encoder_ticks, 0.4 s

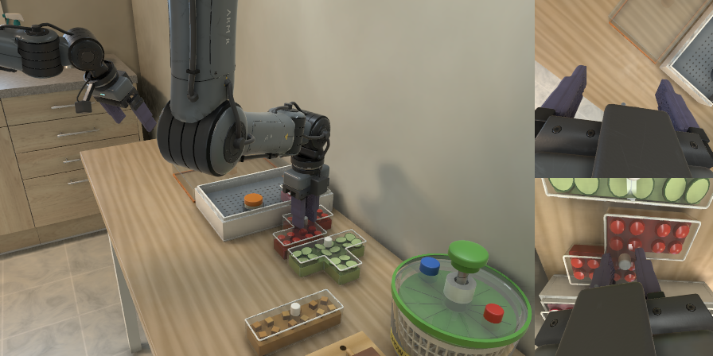R joints -8 -3 -7 86 18 -78 94, 366 -204 54, 0 0 -100, -97 26 0, 30. L joints -30 43 -35 133 27 -62 28, 289 220 225, 50 0 -87, 0 -100 0, 94. Torso joints 745. Base. Camera -393 -587 575, 76 48 -45, 54 -84 0
1955,2014,1972,3027,2250,1165,3115,30,1710,2538,1651,3561,2357,1339,2363,94,745,0,0,2048

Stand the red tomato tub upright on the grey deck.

1955,2014,1973,3027,2250,1165,3115,0,1710,2538,1651,3561,2357,1339,2364,94,745,0,0,2048
